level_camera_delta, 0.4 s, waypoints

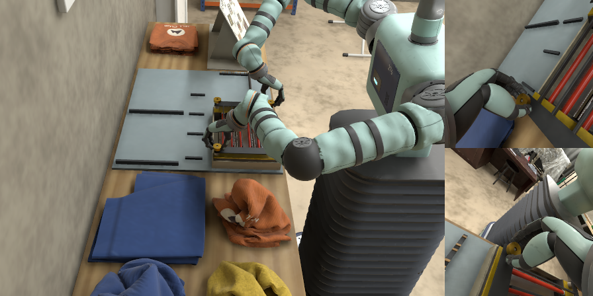R 205 845 1223, 0 100 1, 97 0 -25, 20, tips 12 21 104, 20 53 106, 5 54 105. L 25 845 982, 0 100 0, 97 0 -24, 18, tips 13 -25 104, 20 -54 106, 5 -56 105. Base. Camera 927, 3 66 75, 100 -5 0

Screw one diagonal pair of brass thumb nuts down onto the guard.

R501500500499596501483t503518495i498491497m500493497 L500500499500596499485t501485495i499509497m500506498 B500500500
